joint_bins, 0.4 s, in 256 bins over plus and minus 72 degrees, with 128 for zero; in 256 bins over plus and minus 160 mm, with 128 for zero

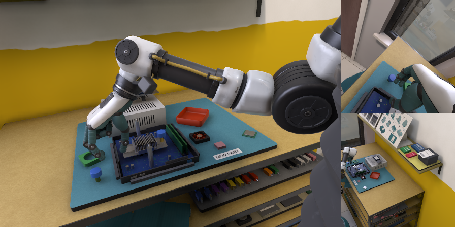R joints 15 12 94 33 -79 -35, 500 -237 76, 0 0 -100, 80 60 -1, 34, tips 15 22 124, 23 71 125, 6 72 125, -10 40 66, -21 39 60. Torso joints 455. Base. Camera 234 118 356, 28 -86 -42, -96 -27 -7

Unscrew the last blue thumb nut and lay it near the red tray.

114 118 141 73 136 199 90 128 128 128 128 128 128 128 128 128 128 128 128 128 128 128 128 128 128 128
